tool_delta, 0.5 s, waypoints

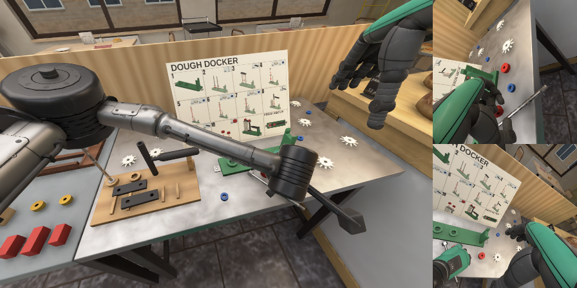R 210 124 224, 0 100 0, 14 0 99, 96, tips 15 -12 123, 21 106 124, 4 106 125, -13 107 122, -28 104 102. L 147 377 230, -18 97 17, -69 0 -72, 15, tips 17 -26 106, 17 -67 108, 7 -43 74, -10 -41 65, -22 -39 59. Base. Head 8 28. Camera 411, -3 69 72, 100 4 0

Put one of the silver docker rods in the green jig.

R500500500 L505497529500500500498t500497499i500500500m500500500r500500501l501500500
